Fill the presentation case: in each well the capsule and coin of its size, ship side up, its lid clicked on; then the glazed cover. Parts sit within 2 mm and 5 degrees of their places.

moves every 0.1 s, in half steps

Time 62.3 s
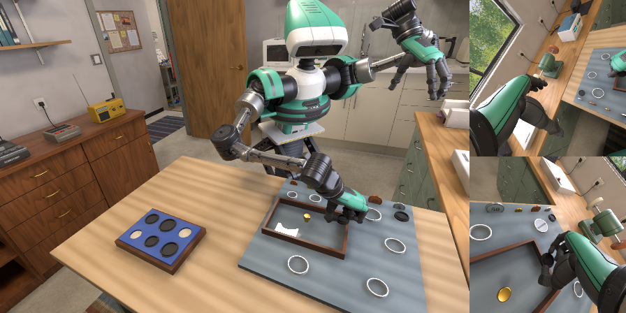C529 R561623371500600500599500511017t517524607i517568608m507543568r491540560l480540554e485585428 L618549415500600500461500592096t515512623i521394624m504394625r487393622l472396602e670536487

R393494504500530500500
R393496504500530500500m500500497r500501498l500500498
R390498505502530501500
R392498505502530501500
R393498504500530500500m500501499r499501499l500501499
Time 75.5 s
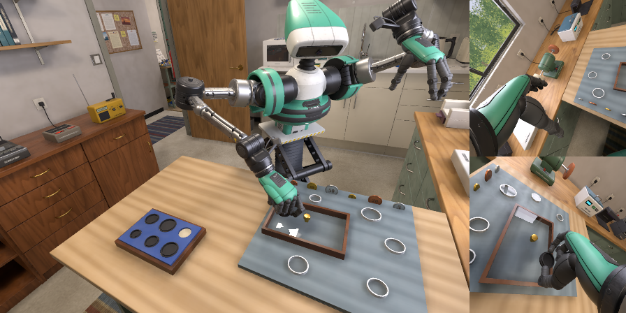C529 R523620378501600500570499429020t517522607i517569609m507544563r490542556l478542551e455548458 L618549415500600500461500592096t515512623i521394624m504394625r487393622l472396602e670536487

R399504495501528502500
R391504495501528502500
R390506497500528500500
R392508497500530500500
R391508495501530502500
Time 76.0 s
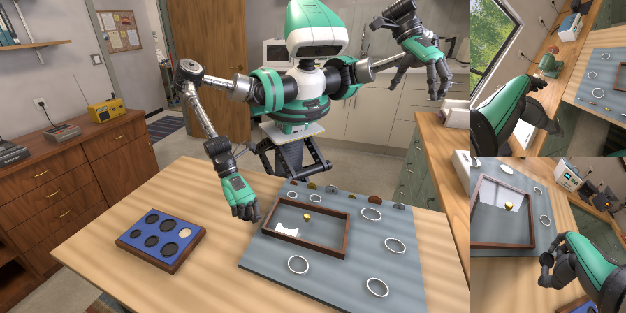C529 R495621377501600500549499413020t517522607i517569609m507544563r490542556l478542551e455537468 L618549415500600500461500592096t515512623i521394624m504394625r487393622l472396602e670536487

R391510495501528502500
R393512495499528502500
R393514495499530502500
R395514496500530500500
R403518496500526500500e497504503
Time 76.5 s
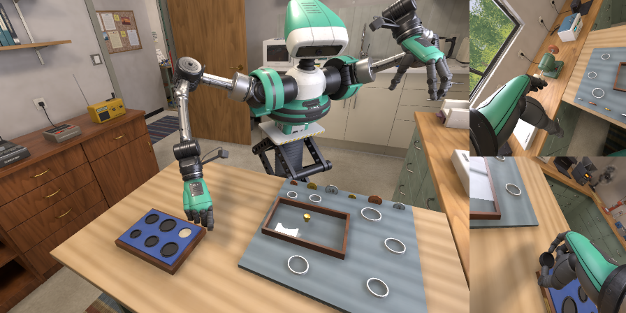C529 R466624376501600500524500403020t517522607i517569609m507544563r490542556l478542551e453538473 L618549415500600500461500592096t515512623i521394624m504394625r487393622l472396602e670536487

R416522496501522502500
R436524498501518502500
R456524500499514502500
R477516499
R494508500
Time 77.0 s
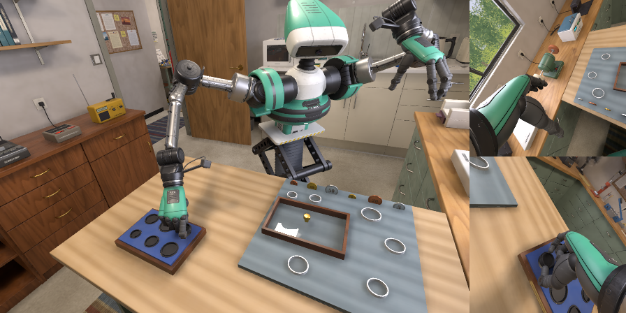C529 R451629376500600500510500400020t517522607i517569609m507544563r490542556l478542551e453540472 L618549415500600500461500592096t515512623i521394624m504394625r487393622l472396602e670536487

hold
hold
hold
hold
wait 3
R496508501496502493500
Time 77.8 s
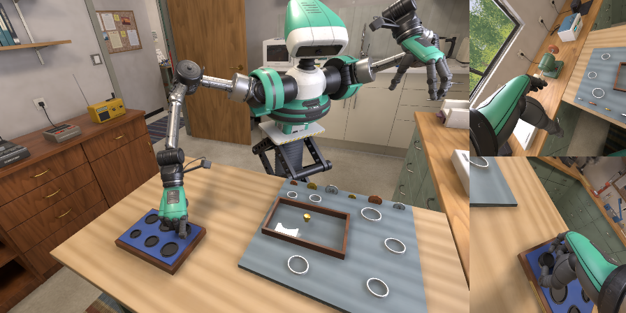C529 R451629376500600500510500400020t517522607i517569609m507544563r490542556l478542551e453540472 L618549415500600500461500592096t515512623i521394624m504394625r487393622l472396602e670536487

R494516500491502487500
R496520499493500489500
R498518499
R500510500
hold
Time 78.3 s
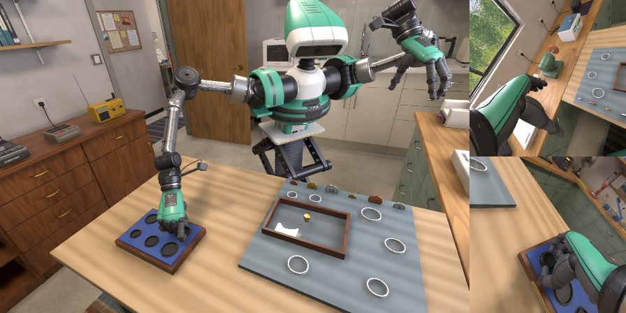C529 R451632375506600496509495401020t517522607i517570609m507544563r490542556l478542551e450545474 L618549415500600500461500592096t515512623i521394624m504394625r487393622l472396602e670536487

R500506500
hold
Rt499504498i501493497r500501500
Rt500501499i501498499
R500500500t500499500i500501500r500499500
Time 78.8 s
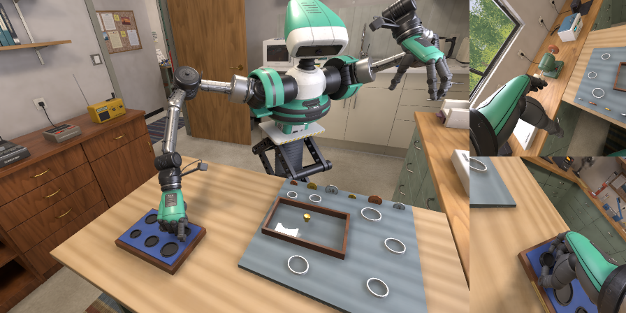C529 R451632375506600496509495401020t517522607i517570609m507544563r490542556l478542551e450545474 L618549415500600500461500592096t515512623i521394624m504394625r487393622l472396602e670536487

R499478498502494501500t500498500r500499500
R495454494501488502500t499497500i499502500
R483438480501478504500t499495500i499507499m500499504r500499502l500500502
R468438466503468505500t499497500m500499506r500499506l500499503
R457450450503464505500m500501507r500499505l501498506
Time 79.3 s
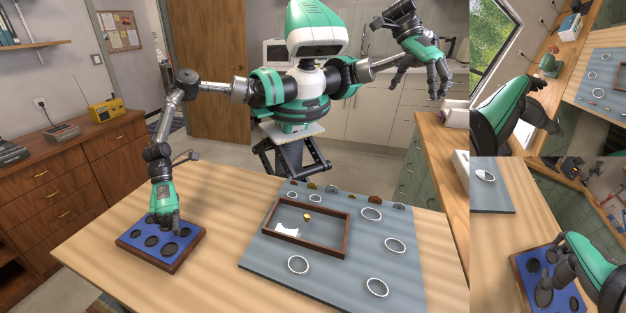C529 R447620371504600498524497403027t516517607i516576608m507543566r490540558l478541553e450548474 L618549415500600500461500592096t515512623i521394624m504394625r487393622l472396602e670536487

R450468443502464507500i500501500m500500506l500499503
R456484451502472507500m500500505r500501504
R467492465501480504500l500500502
R480496482501488502500m500500502
R492500493r500500502
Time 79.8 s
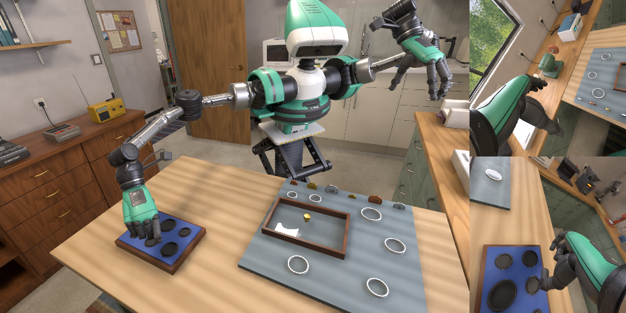C529 R437615361501600500546500411028t516517607i516577608m507544574r490541565l478540557e453561458 L618549414500600500461500592096t515512623i521394624m504394625r487393622l472396602e670536487

Rl500500502
Rr500499501
hold
Rl501499501
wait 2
Rt501500501i500501502
Rt502496508i499506510
Rt502486515i498517516
